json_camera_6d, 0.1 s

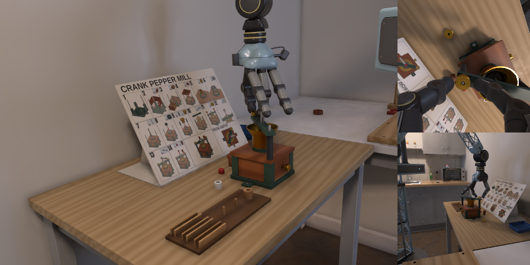R 162 -72 979, 6 96 28, 28 25 -93, 31, tips 0 -28 176, 30 124 157, 0 26 178, -30 125 157. Base. Camera 1212, -6 -96 -28
{"arm": {"position": [0.162, -0.072, 0.979], "rotation": [0.958, -0.135, 0.252, 0.279, 0.249, -0.928], "gripper": 0.031, "thumb": [0.000, -0.028, 0.176], "index": [0.030, 0.124, 0.157], "middle": [0.000, 0.026, 0.178], "ring": [-0.030, 0.125, 0.157]}, "base": [0.000, 0.000, 0.000]}

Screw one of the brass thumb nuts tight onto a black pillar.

{"arm": {"position": [0.162, -0.071, 0.980], "rotation": [0.781, -0.213, 0.587, 0.622, 0.180, -0.762], "gripper": 0.032, "thumb": [0.000, -0.029, 0.175], "index": [0.030, 0.124, 0.157], "middle": [0.000, 0.026, 0.178], "ring": [-0.030, 0.125, 0.157]}, "base": [0.000, 0.000, 0.000]}
